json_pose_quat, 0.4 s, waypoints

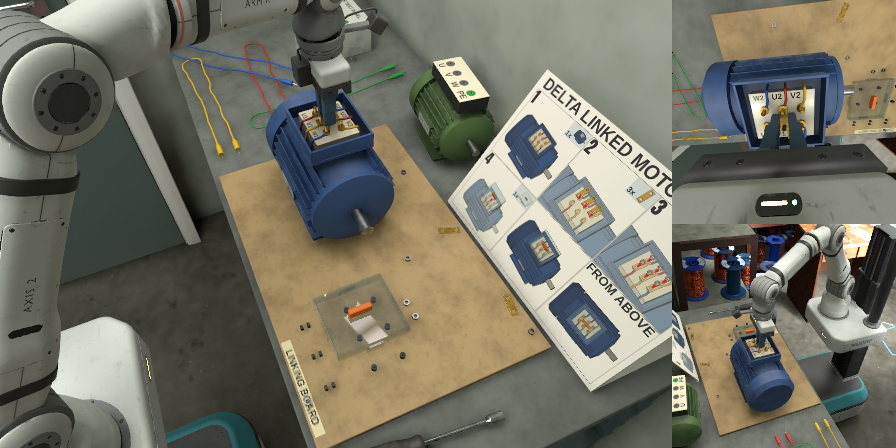R 587 299 236, 1 1 -100, -1 -100 -1, 12. Base. Camera 374 -309 754, 21 59 -78, 92 -39 -5
{"arm": {"position": [0.587, 0.299, 0.236], "rotation": [0.006, -1.000, 0.004, -0.004], "gripper": 0.012}, "base": [0.000, 0.000, 0.000]}

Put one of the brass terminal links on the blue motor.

{"arm": {"position": [0.586, 0.298, 0.237], "gripper": 0.024}}
